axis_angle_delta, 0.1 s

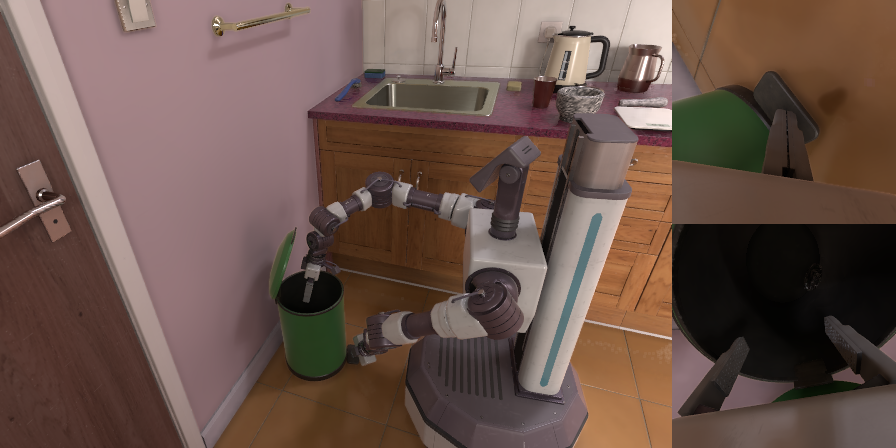R 650 -125 345, 24 2 -97, -12 99 -1, 104. L 498 -136 14, 49 -35 -79, -46 67 -58, 0. Camera 215 979 1340, 24 -82 -52, -97 -25 -5

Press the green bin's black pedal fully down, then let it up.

right position: -0.2 -1.4 3.4; rotation: 0.42 0.89 -0.18 0.1
left position: -0.2 0.1 -0.8; rotation: 0.51 0.86 0.02 0.6
